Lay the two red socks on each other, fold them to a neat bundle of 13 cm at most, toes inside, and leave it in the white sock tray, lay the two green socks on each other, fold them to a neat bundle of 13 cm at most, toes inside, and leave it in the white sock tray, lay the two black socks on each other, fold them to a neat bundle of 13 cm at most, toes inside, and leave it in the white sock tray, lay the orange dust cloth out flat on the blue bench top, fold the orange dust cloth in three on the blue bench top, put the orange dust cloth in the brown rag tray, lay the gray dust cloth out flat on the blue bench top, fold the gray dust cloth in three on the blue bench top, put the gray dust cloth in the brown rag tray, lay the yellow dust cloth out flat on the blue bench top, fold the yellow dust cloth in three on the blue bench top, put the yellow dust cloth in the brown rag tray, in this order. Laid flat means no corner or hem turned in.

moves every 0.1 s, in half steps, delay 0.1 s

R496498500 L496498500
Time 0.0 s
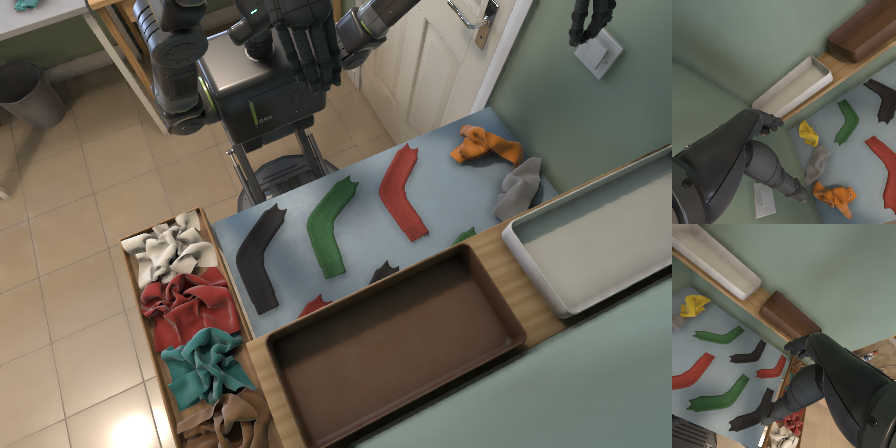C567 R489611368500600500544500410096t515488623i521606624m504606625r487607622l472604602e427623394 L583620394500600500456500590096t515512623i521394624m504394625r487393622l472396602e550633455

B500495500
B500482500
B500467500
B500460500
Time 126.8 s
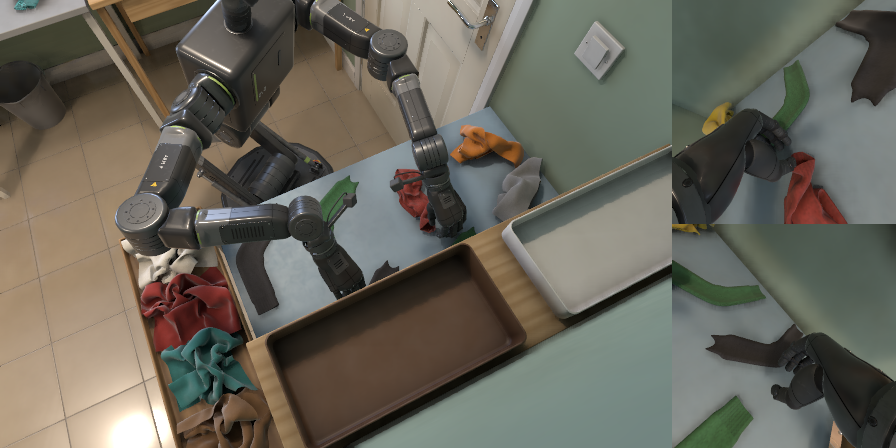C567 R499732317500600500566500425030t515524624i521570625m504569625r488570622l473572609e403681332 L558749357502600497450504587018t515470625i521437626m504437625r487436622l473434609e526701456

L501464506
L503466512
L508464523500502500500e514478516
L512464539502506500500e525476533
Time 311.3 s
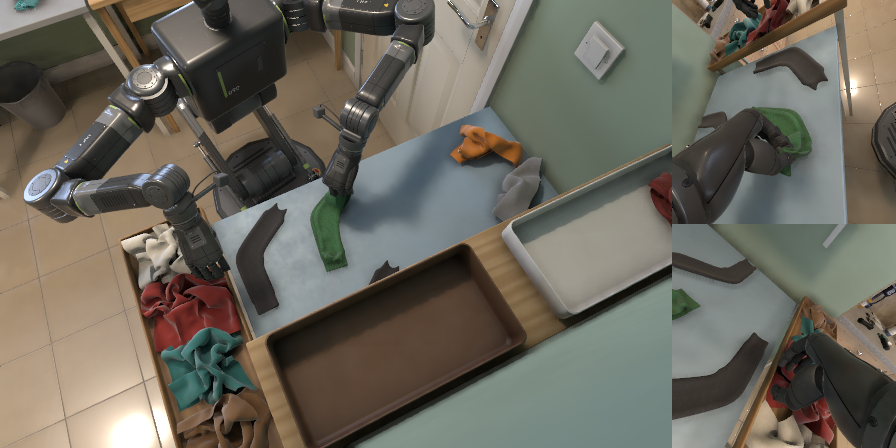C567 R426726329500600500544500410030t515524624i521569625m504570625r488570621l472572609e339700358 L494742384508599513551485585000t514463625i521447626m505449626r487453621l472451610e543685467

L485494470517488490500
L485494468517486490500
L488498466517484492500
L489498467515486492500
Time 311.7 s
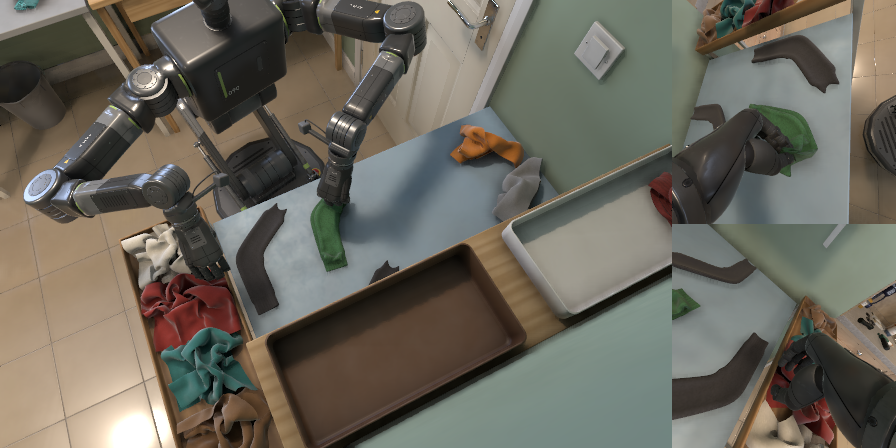C567 R426726329500600500544500410030t515524624i521569625m504570625r488570621l472572609e339700358 L491741378513595528540469586000t514463625i521448626m505449626r487453621l472451610e534680452

L491504469515486492500
L493508469517486492500
L495514469517486494500
L497518470515486494500
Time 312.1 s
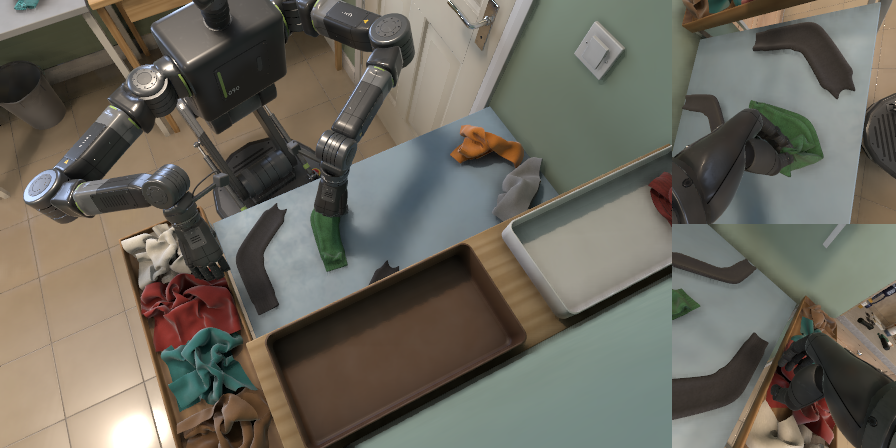C567 R426726329500600500544500410030t515524624i521569625m504570625r488570621l472572609e339700358 L490743371514590541530457585000t514463625i521448626m505449626r487453621l472451610e525680442

L497522474515488496500
L496522477515490496500
L498522480515492496500
L498520484513494495500
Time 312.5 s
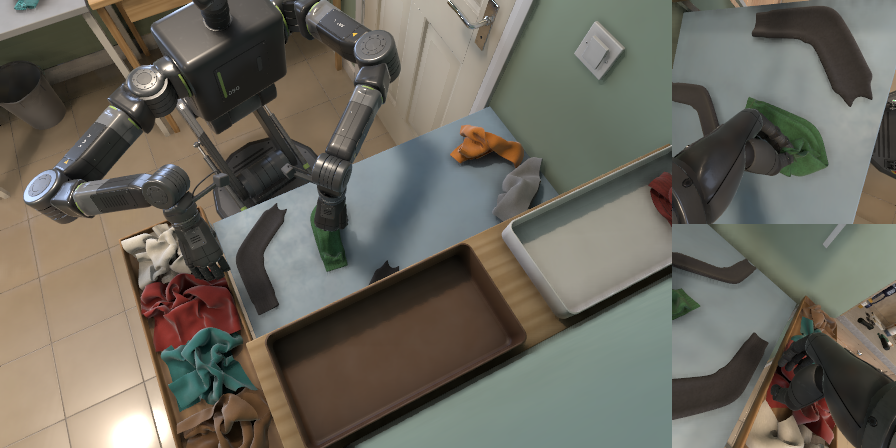C567 R426726329500600500544500410030t515524624i521569625m504570625r488570621l472572609e339700358 L489747367514586550523449583000t513463625i521448626m505449626r487453621l472451610e519683435

L497518488508494497500
L499512492506496497500
hold
hold
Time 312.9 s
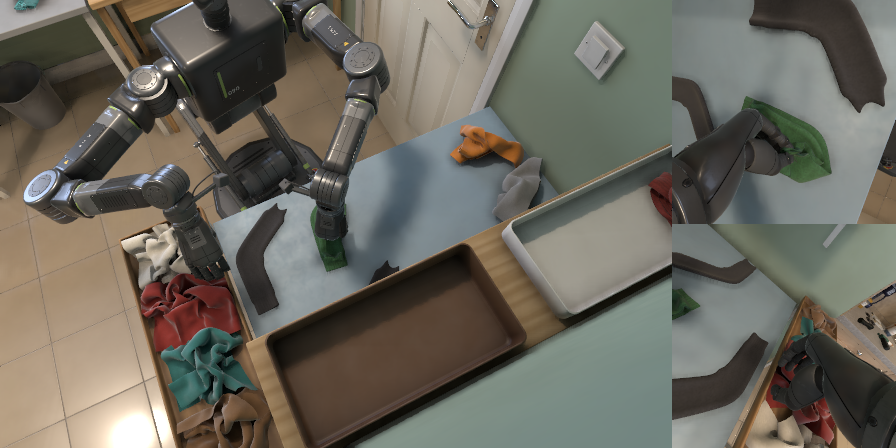C567 R426726329500600500544500410030t515524624i521569625m504570625r488570621l472572609e339700358 L489750364514582556519443580000t513463625i521448626m505449626r487453621l472451610e513686430

hold
Lt505468485i499519492m500509495
L500498500t504476490i499512495m500504497r500496501l499496500e500512500
Lt503493497i501497500m500495499r500490501l499490500e500518498
L500498500t502506499i501495498m500490500r500486501l500485500
L500496500t502509500i501491499m500489500r500490500l500488500e496514496
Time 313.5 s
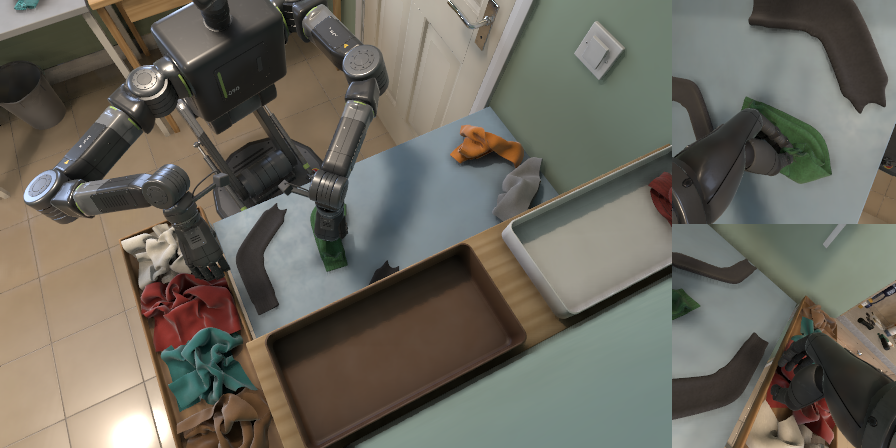C567 R426726329500600500544500410030t515524624i521569625m504570625r488570621l472572609e339700358 L489750364514582556519443580001t514461624i521445626m504445625r487447622l472445610e512688430

Lt501510501i500490499m500490500r500493499l500494500e496516496
L498496502i500492500m500496500r500495499l501496500
L500494500t500501500i500498500
Lt500499500r500498500e496510496
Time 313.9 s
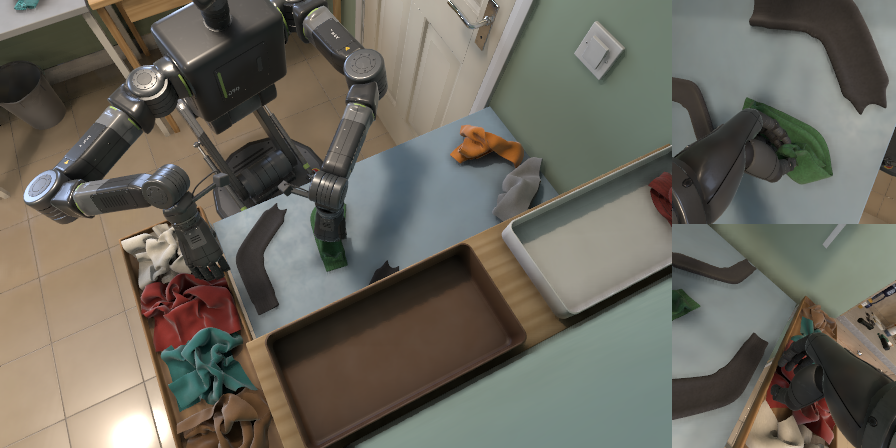C567 R426726329500600500544500410030t515524624i521569625m504570625r488570621l472572609e339700358 L488750363514582556519443580020t515471625i521436625m504435625r487438621l472436610e512690429

L500498502m500501500
hold
hold
hold
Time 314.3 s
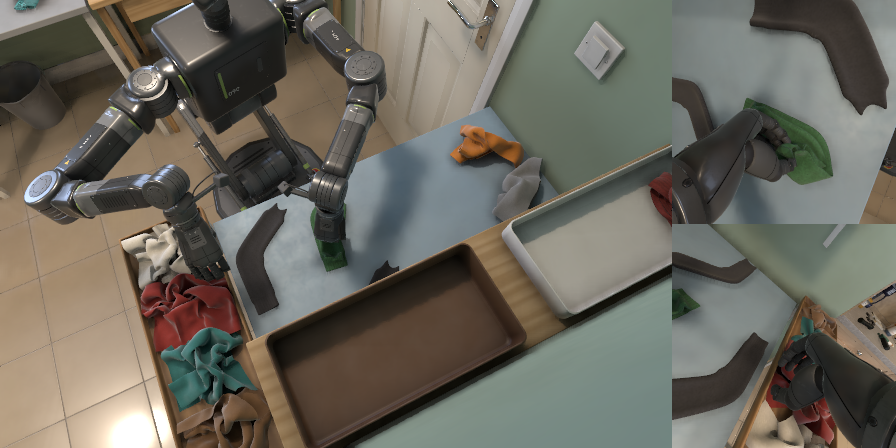C567 R426726328500600500544500410030t515524624i521569625m504570625r488570621l472572609e339701358 L488750363514582556519443580018t515470625i521436625m504437625r487436621l473434610e512691429

hold
L498492498
L497486492e485504492
L496478485498498502500e483508490
L494476483496496502500e481506488
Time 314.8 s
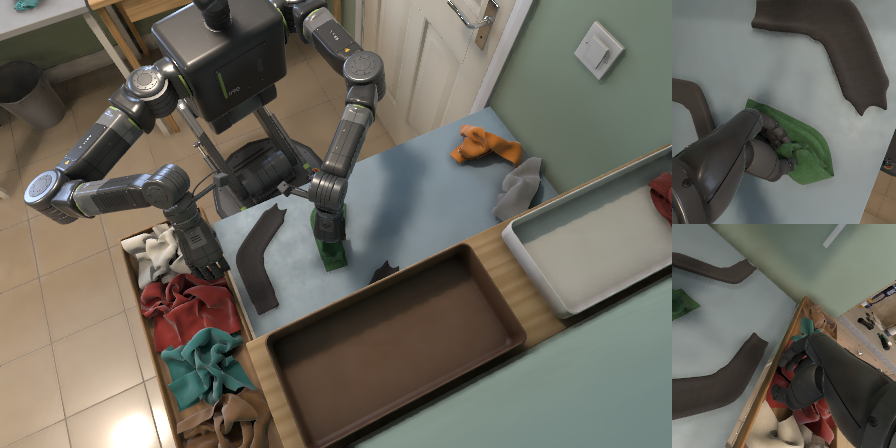C567 R426726329500600500544500410030t515524624i521569625m504570625r488570621l472572609e339700358 L488748362514582556519443580018t515470625i521436625m504437625r487436621l473434610e510692428

L496476479494496501500
L498478478494494501500
L503480476490490501500
L505482474486484502500
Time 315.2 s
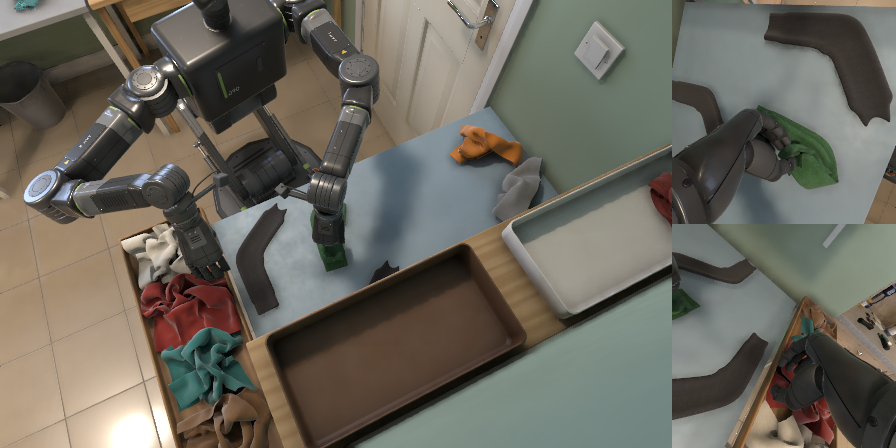C567 R426726329500600500544500410030t515524624i521569625m504570625r488570621l472572609e339700358 L487744357511584553516446583018t515470625i521436625m504437625r487436621l473434610e507691426

L507484473480480502500
L507486471475476503500
L509488471474474501500
L509490473474472501500
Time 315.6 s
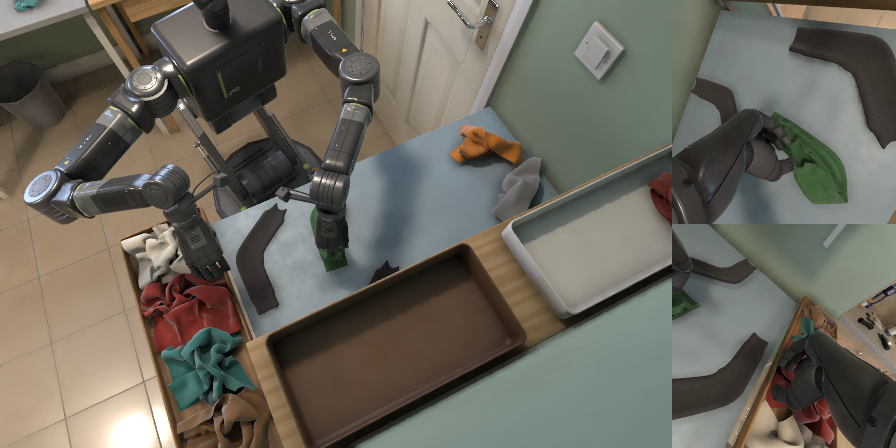C567 R426726329500600500544500410030t515524624i521569625m504570625r488570621l472572609e339700358 L488742351504590544506456590018t515470625i521436625m504437625r487436621l473434610e509690427

L509494473476474499500
L509498475476476499500
L509506475476476497500
L511512477476476497500
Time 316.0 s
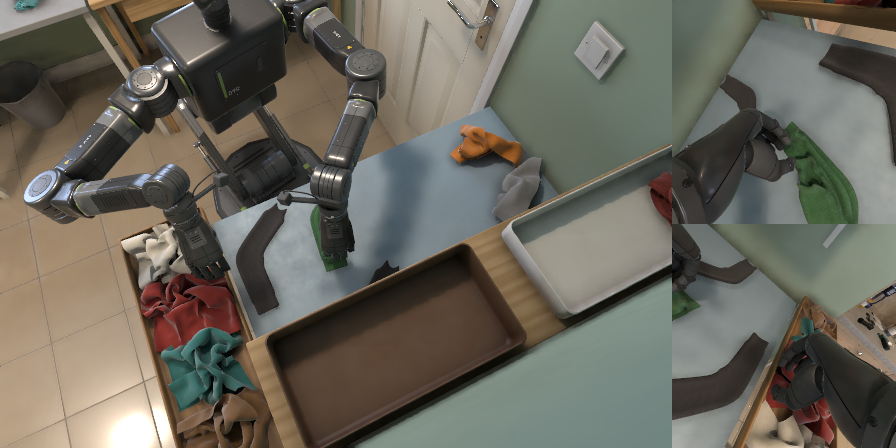C567 R426726329500600500544500410030t515524624i521569625m504570625r488570621l472572609e339700358 L490741344497597526488474596018t515470625i521436625m504437625r487436621l473434610e514690430

L508516479478480496500e506504503
L508518481482482496500e500500500
L506514485484486496500
L505510490488490497500
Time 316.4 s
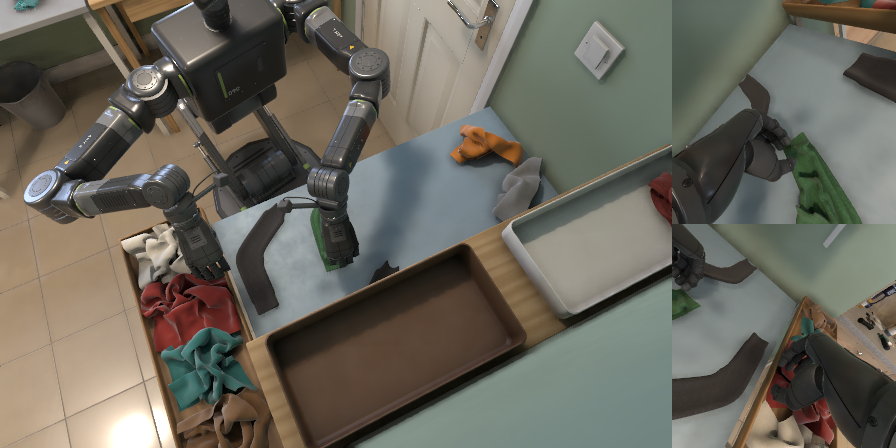C567 R426726329500600500544500410030t515524624i521569625m504570625r488570621l472572609e339700358 L491745338497599512474487596018t515470625i521436625m504437625r487436621l473434610e515691431

L504506496494494497500
hold
L500498502
hold
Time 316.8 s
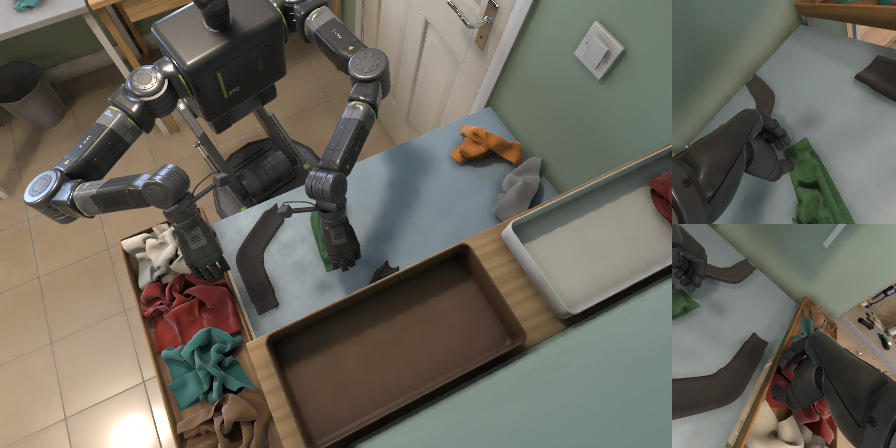C567 R426726329500600500544500410030t515524624i521569625m504570625r488570621l472572609e339700358 L492747337498600508470491595018t515470625i521436625m504437625r487436621l473434610e515691431

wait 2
L500502502t500503500i500498500m500497500r500497500l500497500
L498508502t500508500i500492500m500492500r500492500l500492500
L496516502t500512500i500488500m500487500r500490500l500489500
L494518501m500490500r500490500l500490500
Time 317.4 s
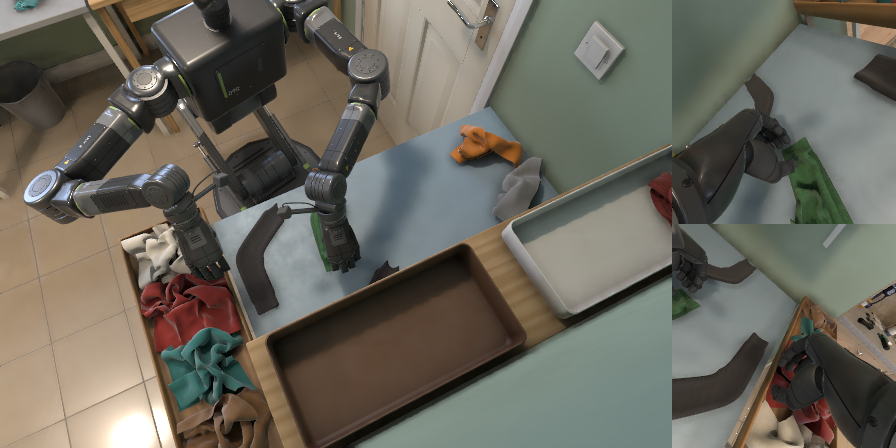C567 R426726329500600500544500410030t515524624i521569625m504570625r488570621l472572609e339700358 L492748337498600509470491595028t515475625i521432625m504432625r487431621l473429610e514692431

L496518502
L496516504
L498516504
L498514504
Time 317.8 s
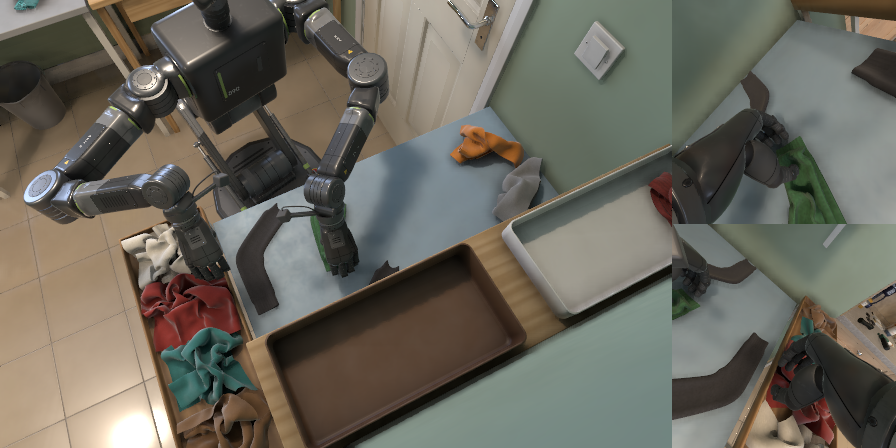C567 R426726329500600500544500410030t515524624i521569625m504570625r488570621l472572609e339700358 L491752337498600509470491595043t515482625i521424625m504424625r487423621l473421610e514694430

L500512502498500500500
L500510502
L500508504
L500504504
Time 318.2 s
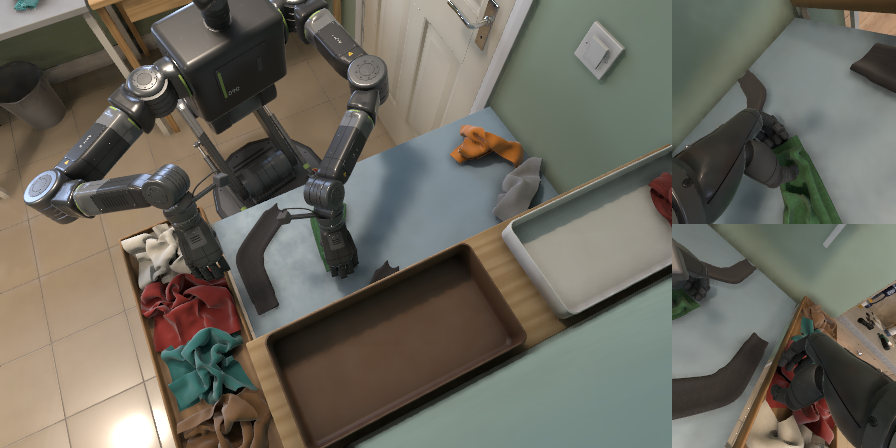C567 R426726329500600500544500410030t515524624i521569625m504570625r488570621l472572609e339700358 L490755337498600508470492595043t515482625i521424625m504424625r487423621l473421610e514696430

hold
hold
L499500506t500493500i500504500m500505500r500505500l500503500
L499500510502500500500
L499500512t500493500i500504500m500505500
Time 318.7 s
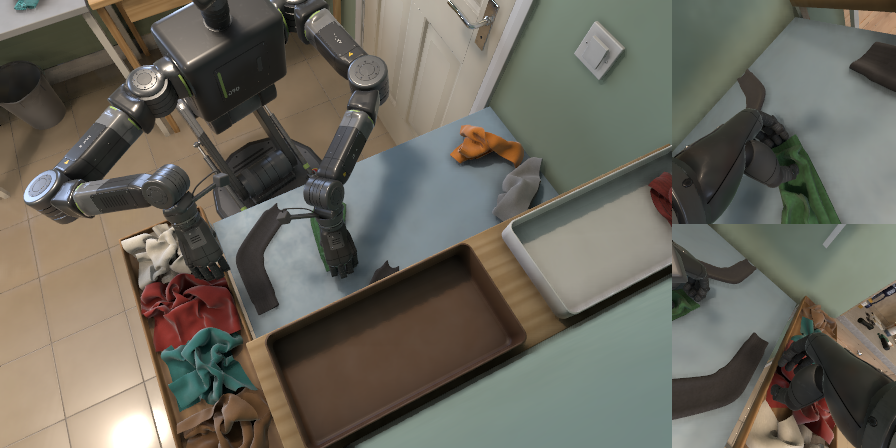C567 R426726329500600500544500410030t515524624i521569625m504570625r488570621l472572609e339700358 L490755337498600508470492595036t515478625i521426625m504427625r487427621l473423610e514696430

L499500512504500500500t500495500i500504500m500505500r500505500l500503500
L499500510504500502500t500495500i500504500m500505500l500503500
L497500510504500502500t500495500i500504500m500505500r500505500l500503500
L497500512504500502500t500495500i500504500m500505500r500505500l500503500
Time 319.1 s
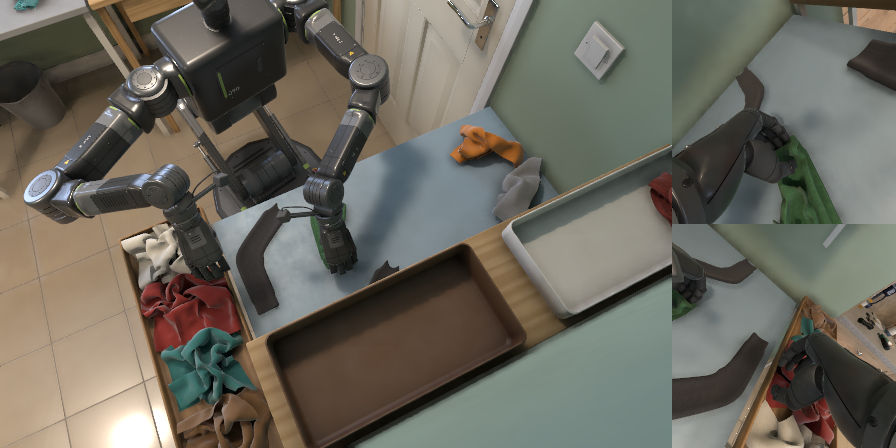C567 R426726329500600500544500410030t515524624i521569625m504570625r488570621l472572609e339700358 L490755339497599510470490595027t515473625i521429625m504432625r487431621l473426610e515696430

L497500512506500501500t500495500i500504500m500505500l500504500
L499500512508500501500t500495500i500504500m500505500r500505500l500504500
L499500510508500503500t500495500i500504500m500505500r500505500l500505500
L499500510510500503500t500495500i500504500m500505500l500505500
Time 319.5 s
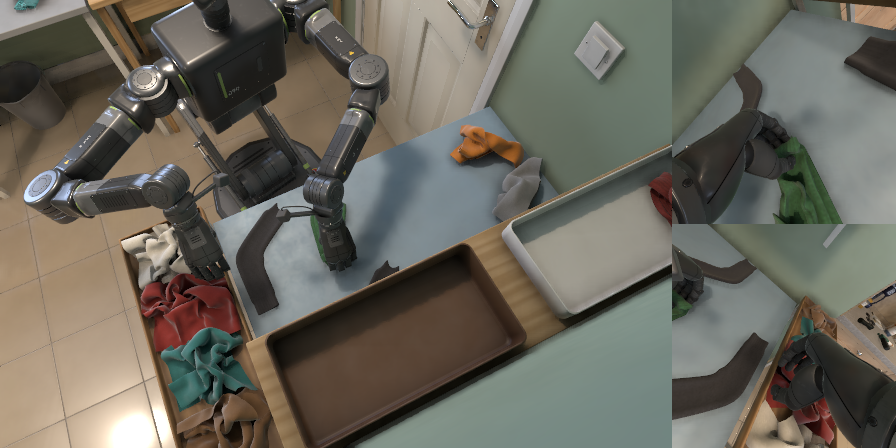C567 R426726329500600500544500410030t515524624i521569625m504570625r488570621l472572609e339700358 L490755340496599513470486594016t515467625i521433625m504438625r487437621l473431610e515696430

L499500510512500503500t500495500i500504501m500505500r500505500l500506500
L499500508510500503500t500495500i500504501m500506500r500505500l500506500
Lt499494500i500505500m500506500r500505500l500506500
Lt499494499i500507499m500506499r500505500l500506500
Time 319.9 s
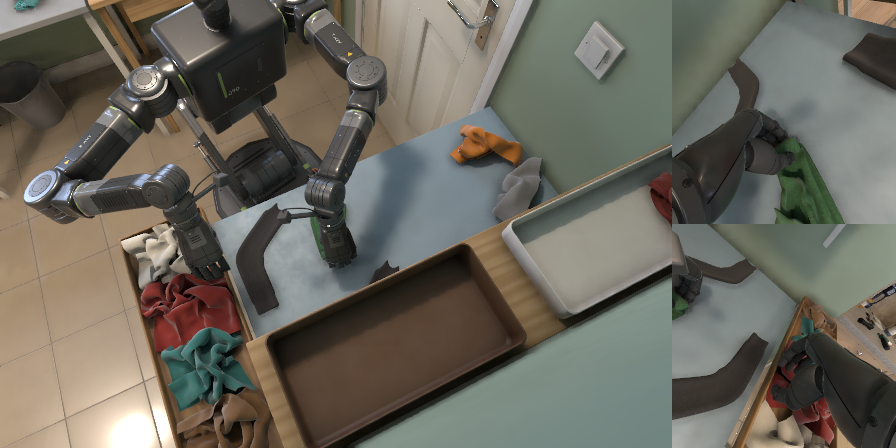C567 R426726329500600500544500410030t515524624i521569625m504570625r488570621l472572609e339700358 L489755341494598519470480593005t515461625i521439626m504445626r487443621l472439610e513696429

Lt500492499i500507499m500507499r500505500l500506499
Lt500493499i500506500m500507499r500505500l500506499
Lt500497499i500506500m500508499r500505500l500506500
Li500508499m501503498r500505500l500505500
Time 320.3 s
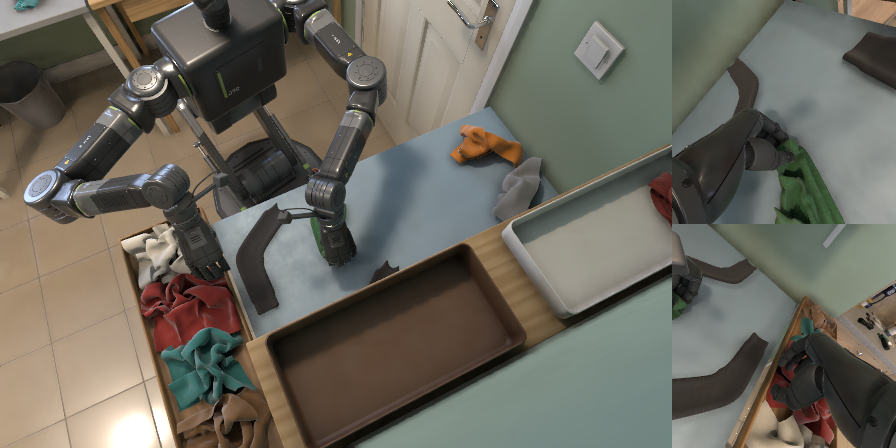C567 R426726329500600500544500410030t515524624i521569625m504570625r488570621l472572609e339700358 L489755341494598519470480593001t515462626i521443627m503448628r487449622l472446609e513696429

Li500509498l500505500
Li500509498
Lt500487496i499506498m500506498
Lt502476491i498511495m500509496
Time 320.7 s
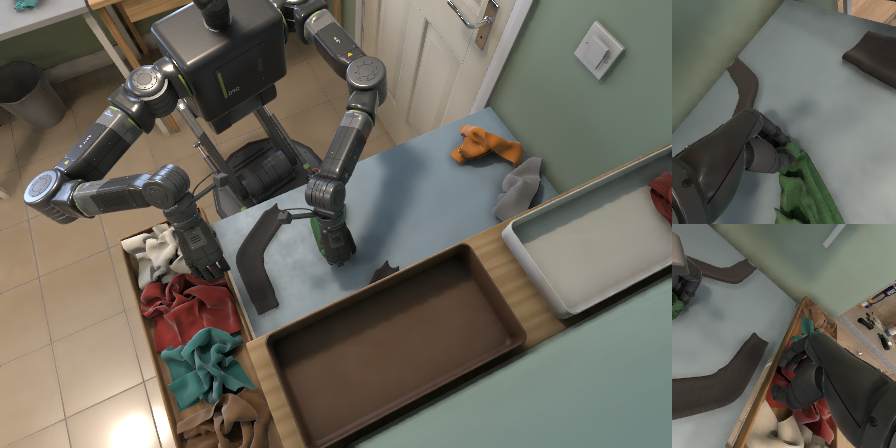C567 R426726329500600500544500410030t515524624i521569625m504570625r488570621l472572609e339700358 L489755341494598520470479593001t515464626i522447626m504448626r487453622l472451609e513696429

Lt503466485i498516493m501512495
Lt504463483i498517492m502512494
Lt504463483i497517492
Li495514493
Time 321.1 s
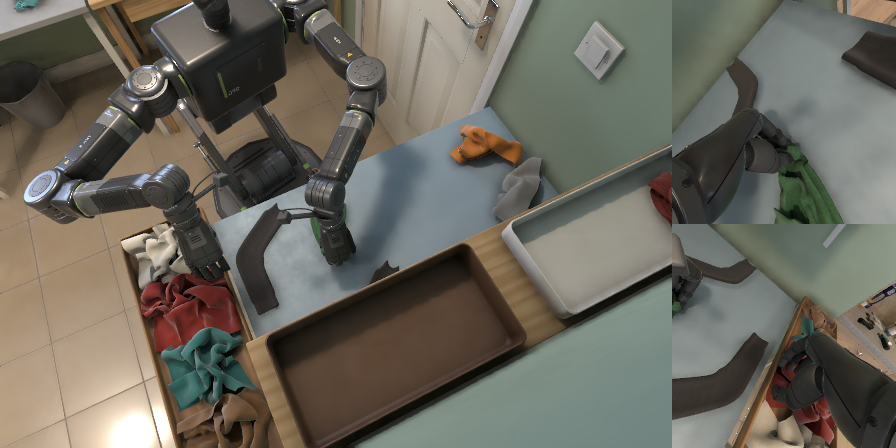C567 R426726329500600500544500410030t515524624i521569625m504570625r488570621l472572609e339700358 L489755342494598520470479593000t515463626i524450626m508449627r487453622l472451609e513696429

Li496516492
hold
hold
L500494504498500500500
